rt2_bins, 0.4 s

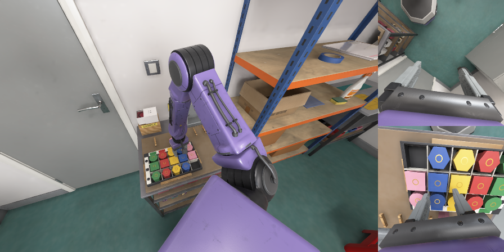R 401 -342 856, 0 0 -100, 30 95 0, 56. L 429 402 1228, 0 0 -100, 0 100 0, 94. Base. Head -50 47. Camera 101 -62 1507, 44 -53 -73, -77 -64 0

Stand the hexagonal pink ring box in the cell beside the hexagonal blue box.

0 189 102 123 129 127 80 103 128 128 128 128 128 128 0 128 128 128 128 128
